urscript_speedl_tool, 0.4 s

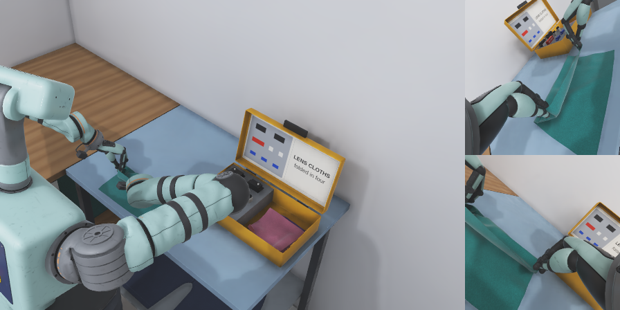R -147 1053 1011, -6 97 23, 58 -16 80, 0, tips 10 47 102, 17 38 104, 2 42 105. L -300 1058 1135, 10 99 -10, -93 6 -36, 0, tips 9 -40 104, 19 -41 105, 2 -43 106. Base. Camera 1910, 4 65 76, 100 -6 0

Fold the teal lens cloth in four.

speedl(in_tool([-0.003, -0.054, 0.009, -0.03, 0.00, -0.04]), a=5) # right
rq_move(255) # right
set_thumb([0.000, 0.000, 0.000]) # right
set_index([0.000, 0.000, 0.000]) # right
set_middle([0.000, 0.000, 0.000]) # right
speedl(in_tool([0.027, 0.043, 0.017, -0.03, -0.11, 0.23]), a=5) # left
rq_move(255) # left
set_thumb([0.000, 0.000, 0.000]) # left
set_index([0.000, 0.000, 0.000]) # left
set_middle([0.000, 0.000, 0.000]) # left
set_base([0.000, 0.000, 0.000])
